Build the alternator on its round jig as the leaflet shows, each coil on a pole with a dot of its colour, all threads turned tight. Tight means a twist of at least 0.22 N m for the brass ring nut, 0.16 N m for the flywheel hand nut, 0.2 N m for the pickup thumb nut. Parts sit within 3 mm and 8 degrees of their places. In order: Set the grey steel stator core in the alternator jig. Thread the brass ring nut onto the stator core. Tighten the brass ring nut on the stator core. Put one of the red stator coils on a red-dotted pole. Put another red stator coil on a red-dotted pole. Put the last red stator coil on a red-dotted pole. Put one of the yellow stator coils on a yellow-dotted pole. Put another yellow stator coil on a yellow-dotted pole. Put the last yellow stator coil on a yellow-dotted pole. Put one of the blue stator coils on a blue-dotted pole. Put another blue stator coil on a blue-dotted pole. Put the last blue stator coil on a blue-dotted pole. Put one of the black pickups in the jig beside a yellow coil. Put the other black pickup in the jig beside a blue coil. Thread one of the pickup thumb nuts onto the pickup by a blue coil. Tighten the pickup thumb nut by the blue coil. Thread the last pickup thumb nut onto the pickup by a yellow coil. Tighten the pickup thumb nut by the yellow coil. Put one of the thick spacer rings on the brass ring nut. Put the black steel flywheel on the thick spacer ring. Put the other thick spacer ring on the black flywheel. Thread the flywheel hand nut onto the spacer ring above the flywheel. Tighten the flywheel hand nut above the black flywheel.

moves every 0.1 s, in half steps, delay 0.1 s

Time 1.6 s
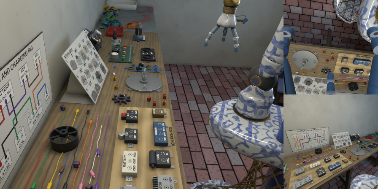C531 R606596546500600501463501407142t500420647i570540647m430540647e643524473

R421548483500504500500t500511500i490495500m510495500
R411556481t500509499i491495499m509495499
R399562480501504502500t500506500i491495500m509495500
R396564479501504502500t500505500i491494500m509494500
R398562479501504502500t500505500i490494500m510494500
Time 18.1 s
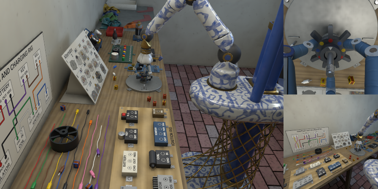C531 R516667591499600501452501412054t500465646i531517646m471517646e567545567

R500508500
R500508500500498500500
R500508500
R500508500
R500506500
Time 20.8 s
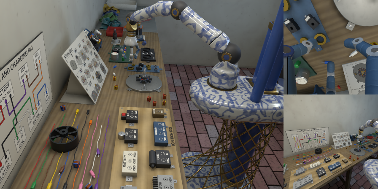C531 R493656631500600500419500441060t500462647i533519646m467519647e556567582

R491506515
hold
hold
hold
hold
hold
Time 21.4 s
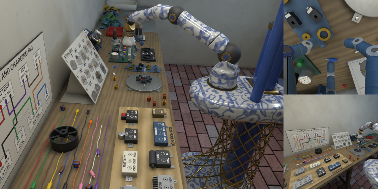C531 R491658635499600500418499443060t500462647i533519646m467519647e554574586

R500502500
hold
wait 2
B500498500
B500491500
B499486500
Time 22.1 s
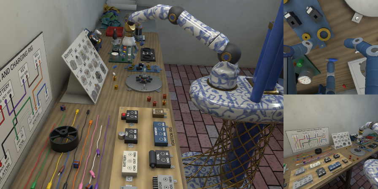C531 R491658635499600500418499443060t500462647i533519646m467519647e554574586

R500500502 B499488500
hold
hold
hold
hold
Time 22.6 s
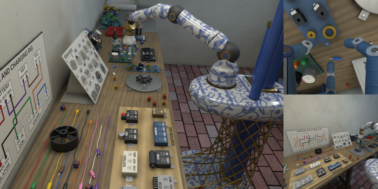C531 R491658639499600500418499443060t500462647i533519646m467519647e554574590

hold
hold
R508524499t500503500i499499501m502499500
R516550497i498499500m503498499
R518564497t500509497i489494497m512493496
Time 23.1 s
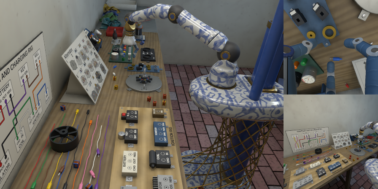C531 R492660639499600500418499443059t500463647i533519646m467519647e554574590

R514564497t500502500i497499500m502499500
R508556499t500507498i492495498m508495498
R504542500t500498502i503502502m496502502
R502522500t500498501
Rt500496501
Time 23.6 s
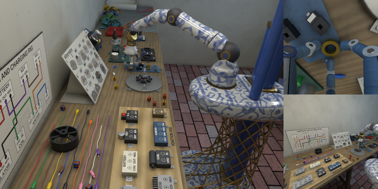C531 R495675638499600500418499443043t500470645i525515645m475514645e553578592

Ri502501500
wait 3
Rt500505500i495497500m505497500
Rt500511500i490494500m510494500
R500500500t500503499i497498499m504498499
Rt500506498i492495497m509495497
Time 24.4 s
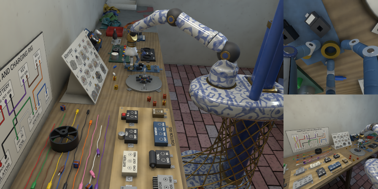C531 R495676638499600500418499443043t500471647i526515647m475515647e553578592

Rt500502499i498499499m503499499
Rt500507499i493496498m507496498
Rt500510497i488494496m512493495
Rt500511496i486492494m514492494
hold
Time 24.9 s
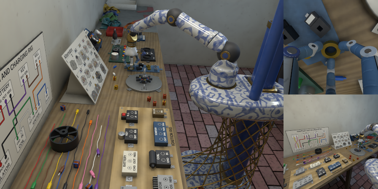C531 R495676638499600500418499443035t500474646i522513646m479513646e553578592

Ri487493495
hold
Rm512492495
hold
R502486498500498500500
R503462492500496500500
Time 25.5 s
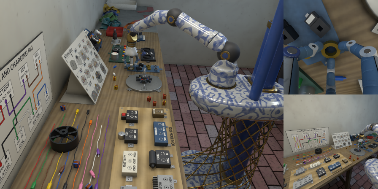C531 R495676638499600500418499443034t500475646i522512646m479513646e553578592

R510438477500484500500
R521426456500468498500
R532428434500452498500
R540436413500438498500
R547442401500428498500
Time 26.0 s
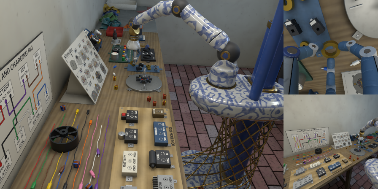C531 R499661630499600500432500426034t500475646i522513646m479512646e559562586

R551448394498424498500
R549454396498426498500
R545458401500432498500
R542462411500446498500
R537466423498458498500
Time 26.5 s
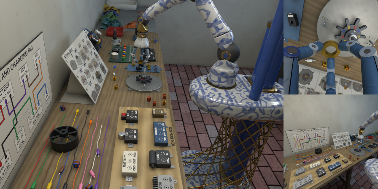C531 R511647603499600501491501400034t500475646i522513646m479512646e574541573

R525478448498474498500
R510490475
R502498494498498498500
hold
hold
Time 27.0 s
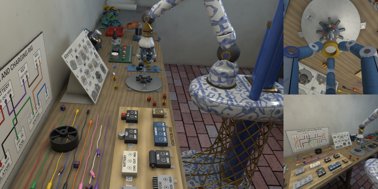C531 R516642591499600501512501401034t500475646i522513646m479512646e581535568

R498510500500460500500
R498520500500418500500
R500522500500402500500
R500520500500402500500
R500520500500402500500
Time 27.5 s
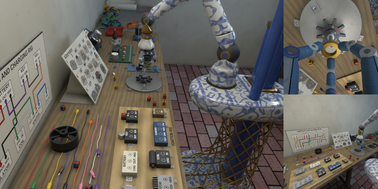C531 R516646591500600500556500417034t500475646i522513646m479512646e581536572

R500520500498404500500e502514536
R502526500498410498500e508524562
R502530500500422498500e517542599
R500536500500450500500e512546595
R496538502e502538560
